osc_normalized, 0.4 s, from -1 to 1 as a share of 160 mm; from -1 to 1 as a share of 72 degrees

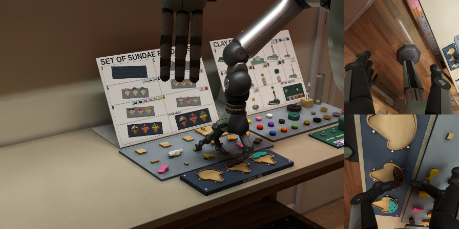R 298 -442 41, 2 -1 -100, 81 -59 2, 31, tips 0 -25 129, 23 102 129, 0 24 130, -23 102 129. L 449 185 507, 0 0 -100, 0 -100 0, 126, tips 0 76 145, 23 -74 147, 0 -74 147, -23 -74 147. Base. Camera 434 1120 765, 3 -93 -36, -100 -4 4

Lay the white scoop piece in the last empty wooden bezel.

[0.001, -0.004, 0.034, 0.000, 0.000, 0.000, 0.52, 0.000, 0.000, 0.000, 0.000, 0.000, 0.000, 0.000, 0.000, 0.000, 0.000, 0.000, 0.000, 0.000, 0.000, 0.000, 0.000, 0.000, 0.000, -1.00, 0.000, 0.000, 0.000, 0.000, 0.000, 0.000, 0.000, 0.000, 0.000, 0.000, 0.000, 0.000, 0.000, 0.000, 0.000]
